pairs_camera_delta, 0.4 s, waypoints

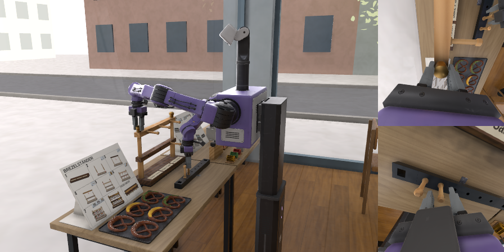R -5 228 1976, 1 97 25, -10 -25 96, 40. L -280 11 1875, 1 97 24, 84 12 -52, 33. Base. Camera 792, -1 -97 -24

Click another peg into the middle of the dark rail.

R: position x=+1 y=+0 z=+0 grip=-40 | L: position x=+0 y=-1 z=+0 rotation rx=+0.1 ry=+0.0 rz=+0.1 grip=-33 | base forward=+0 left=+0 turn_left=+0.0
